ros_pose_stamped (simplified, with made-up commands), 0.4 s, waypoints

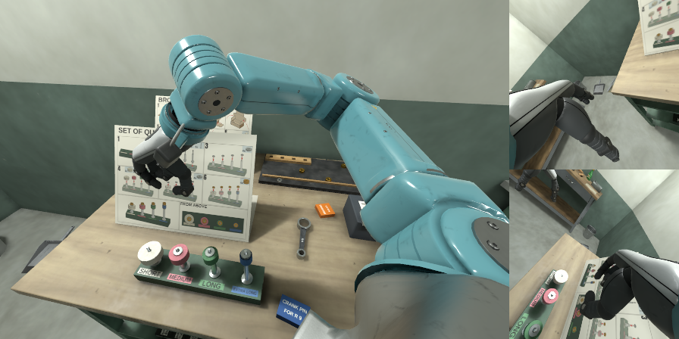R 451 -139 1068, 0 0 -100, 92 39 0, 17, tips 17 25 106, 17 69 108, 7 44 73. L 516 236 1000, 0 0 -100, -100 0 0, 96, tips 15 12 123, 21 -106 124, 4 -106 125. Base. Head -46 36. Camera 156 -62 1310, 56 -58 -59, -72 -70 0
right_pose: {position: {x: 0.4515, y: -0.1388, z: 1.0675}, orientation: {x: 0.551, y: 0.835, z: -0.002, w: 0.001}}
right_gripper: {position: 0.0168}
right_thumb: {thumb_x: 0.0169, thumb_y: 0.0248, thumb_z: 0.1065}
right_index: {index_x: 0.0169, index_y: 0.0692, index_z: 0.1079}
right_middle: {middle_x: 0.0067, middle_y: 0.0438, middle_z: 0.0732}
left_pose: {position: {x: 0.5161, y: 0.2356, z: 1.0005}, orientation: {x: 0.707, y: -0.707, z: 0.002, w: 0.000}}
left_gripper: {position: 0.0960}
left_thumb: {thumb_x: 0.0152, thumb_y: 0.0120, thumb_z: 0.1231}
left_index: {index_x: 0.0212, index_y: -0.1057, index_z: 0.1242}
left_middle: {middle_x: 0.0041, middle_y: -0.1062, middle_z: 0.1253}
base: {forward: 0.0000, left: 0.0000, turn_left: 0.000}
head: {pan: -0.799, tilt: 0.635}

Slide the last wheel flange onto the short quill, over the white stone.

right_pose: {position: {x: 0.5155, y: -0.2476, z: 1.1528}, orientation: {x: 0.415, y: 0.910, z: 0.000, w: 0.002}}
right_gripper: {position: 0.0170}
right_thumb: {thumb_x: 0.0173, thumb_y: 0.0246, thumb_z: 0.1060}
right_index: {index_x: 0.0168, index_y: 0.0693, index_z: 0.1078}
right_middle: {middle_x: 0.0067, middle_y: 0.0441, middle_z: 0.0733}
left_pose: {position: {x: 0.5162, y: 0.2355, z: 1.0006}, orientation: {x: 0.707, y: -0.707, z: 0.001, w: 0.000}}
head: {pan: -0.796, tilt: 0.635}
